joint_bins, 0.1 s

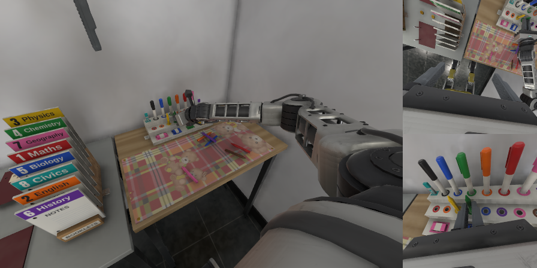R joints 64 53 -82 82 -150 24 -126, 655 -297 69, 85 14 -50, 17 -99 0, 10. L joints 131 1 -96 55 -53 109 -122, 433 -11 420, 0 0 -100, 0 -100 0, 110. Torso joints 337. Base. Head -36 40. Camera 109 -50 459, 62 -45 -64, -58 -81 0

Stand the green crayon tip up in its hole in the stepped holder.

127 128 129 128 126 128 129 16 128 128 128 128 128 128 128 255 128 128 128 128 128 128
